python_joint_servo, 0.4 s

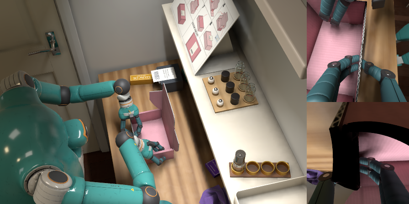R joints 63 30 -79 106 20 -92 12, 466 -60 31, 62 -14 -77, 20 98 -1, 4, tips 0 -12 142, 12 9 143, -12 9 143. L joints 30 26 -19 103 61 -95 33, 396 95 38, -5 -51 -86, -99 13 -2, 0, tips 0 11 143, 12 -2 145, -12 -4 144. Torso joints 481. Base. Camera 140 -930 1595, 21 58 -79, 91 -40 -6
right.servo_j([1.106, 0.524, -1.385, 1.851, 0.341, -1.611, 0.213])
right.gripper.move(0.004)
right.move_thumb(0.000, -0.012, 0.142)
right.move_index(0.012, 0.009, 0.143)
right.move_middle(-0.012, 0.009, 0.143)
left.servo_j([0.518, 0.459, -0.338, 1.806, 1.057, -1.661, 0.568])
left.gripper.move(0.000)
left.move_thumb(0.000, 0.011, 0.143)
left.move_index(0.012, -0.002, 0.145)
left.move_middle(-0.012, -0.004, 0.144)
torso.move(0.481)
base.move(0.000, 0.000, 0.000)

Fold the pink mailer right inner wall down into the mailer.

right.servo_j([1.112, 0.527, -1.373, 1.862, 0.355, -1.626, 0.213])
right.gripper.move(0.001)
right.move_thumb(0.000, 0.003, 0.135)
right.move_index(0.012, -0.003, 0.139)
right.move_middle(-0.012, -0.004, 0.138)
left.servo_j([0.512, 0.455, -0.349, 1.788, 1.039, -1.649, 0.558])
left.move_thumb(0.000, -0.010, 0.132)
left.move_index(0.012, 0.014, 0.137)
left.move_middle(-0.012, 0.011, 0.137)
torso.move(0.480)
